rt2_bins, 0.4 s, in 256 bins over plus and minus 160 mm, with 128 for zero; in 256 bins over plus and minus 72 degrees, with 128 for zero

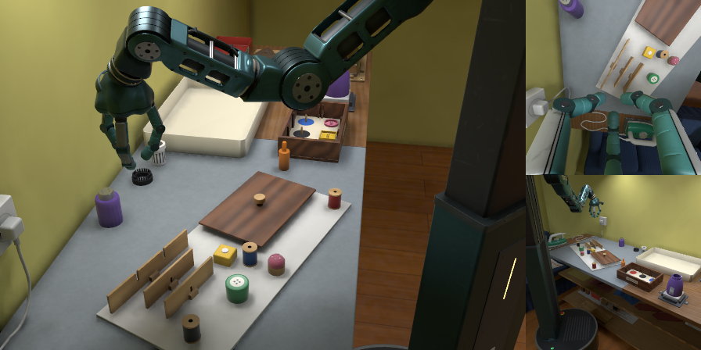R 277 520 1105, 0 0 -100, -91 -42 0, 27, tips 0 -22 152, 19 11 152, -19 11 152. Base. Camera -584 822 1616, 70 -47 -53, -56 -83 -1

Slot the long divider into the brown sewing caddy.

0 128 128 111 128 128 128 207 128 128 128 128 128 128 128 128 128 128 128 128
